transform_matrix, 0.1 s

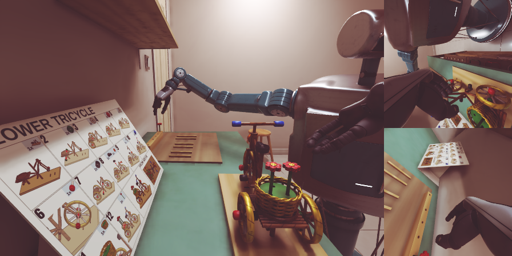R 379 -751 967, 11 -31 -94, 98 20 5, 24, tips 15 20 125, 15 75 126, 6 43 74. L 501 -38 989, 53 -53 -66, 83 49 27, 30, tips 15 -25 124, 21 -69 125, 4 -69 125. Base. Camera 923 10 1121, -69 -67 -25, -69 72 -1
right matrix: -0.171 0.979 0.110 0.379 0.929 0.198 -0.314 -0.751 -0.330 0.048 -0.943 0.967; gripper: 0.024; thumb: 0.015 0.020 0.125; index: 0.015 0.075 0.126; middle: 0.006 0.043 0.074
left matrix: -0.175 0.828 0.533 0.501 0.690 0.489 -0.534 -0.038 -0.703 0.274 -0.657 0.989; gripper: 0.030; thumb: 0.015 -0.025 0.124; index: 0.021 -0.069 0.125; middle: 0.004 -0.069 0.125
base: 0.000 0.000 0.000

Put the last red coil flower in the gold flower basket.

right matrix: -0.166 0.983 0.076 0.356 0.926 0.182 -0.332 -0.788 -0.340 0.016 -0.940 0.951; thumb: 0.015 0.019 0.125; index: 0.015 0.074 0.126; middle: 0.006 0.043 0.073
left matrix: -0.175 0.828 0.533 0.501 0.690 0.489 -0.534 -0.039 -0.702 0.274 -0.657 0.989
